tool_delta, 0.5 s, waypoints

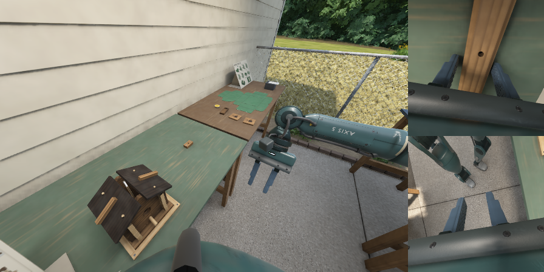R 165 368 233, -29 86 -41, -81 0 59, 34. L -766 575 -46, -1 100 0, -74 0 -67, 57. Base. Head -5 38. Camera 592, 0 62 79, 100 0 0

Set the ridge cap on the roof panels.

L501501500500500500476
